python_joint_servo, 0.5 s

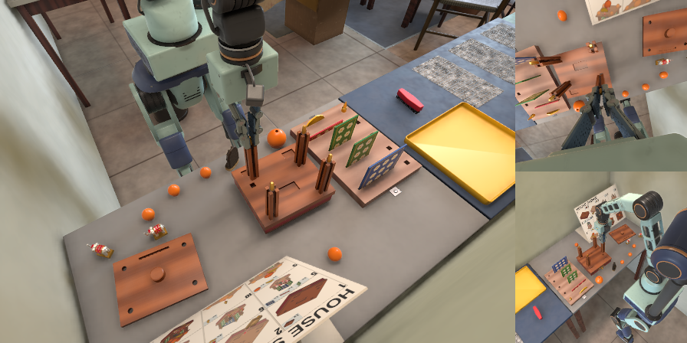R joints -1 19 -6 113 3 47 -2, 462 -28 209, 0 0 -100, -6 -100 0, 7. Torso joints 382. Base. Camera 804 -210 629, -50 29 -81, 54 84 -4
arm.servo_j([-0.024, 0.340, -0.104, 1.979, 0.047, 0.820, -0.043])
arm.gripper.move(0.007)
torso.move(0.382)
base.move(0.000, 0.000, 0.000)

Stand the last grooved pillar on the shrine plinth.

arm.servo_j([-0.022, 0.382, -0.103, 2.001, 0.047, 0.757, -0.045])
arm.gripper.move(0.000)
